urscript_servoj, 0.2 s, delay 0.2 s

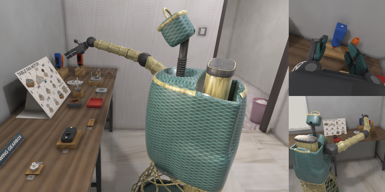R joints 100 42 92 55 109 45 -21, 1115 -384 1016, 76 40 -52, 46 -89 1, 62. Torso joints 423. Base. Camera -164 948 1397, 36 -85 -38, -91 -41 6
servoj([1.7404, 0.7379, 1.6098, 0.9607, 1.8956, 0.7795, -0.3643])
rq_move(114)
set_torso([0.423])
set_base([0.000, 0.000, 0.0000])

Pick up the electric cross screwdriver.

servoj([1.6680, 0.6411, 1.6476, 0.8269, 1.9273, 0.6936, -0.4456])
rq_move(115)
set_base([0.000, 0.000, 0.0003])
